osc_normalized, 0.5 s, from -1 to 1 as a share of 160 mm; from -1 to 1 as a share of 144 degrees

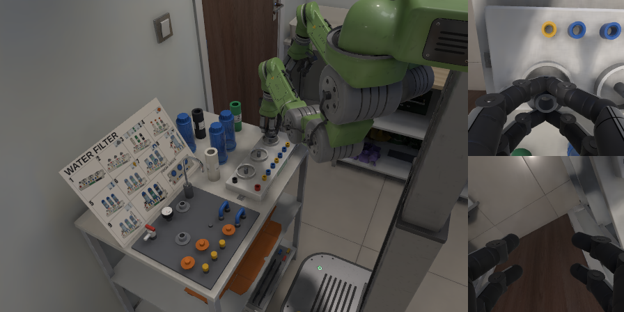R 435 -427 208, 18 -10 -98, 50 86 0, 52, tips 18 -34 147, 18 34 147, -18 34 147, -18 -34 147. L 430 -195 83, 0 0 -100, 1 100 0, 0, tips 19 6 147, 18 -5 147, -18 -5 147, -18 6 147. Base. Camera -12 793 912, 40 -64 -66, -87 -49 -5

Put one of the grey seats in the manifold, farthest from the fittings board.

[0.000, 0.000, 0.000, 0.000, 0.000, 0.000, 0.17, 0.000, 0.000, 0.000, 0.000, 0.000, 0.000, 0.000, 0.000, 0.000, 0.000, 0.000, 0.000, 0.006, 0.003, -0.126, 0.000, 0.000, 0.000, 1.00, 0.000, 0.000, 0.000, 0.000, 0.000, 0.000, 0.000, 0.000, 0.000, 0.000, 0.000, 0.000, 0.000, 0.000, 0.000]
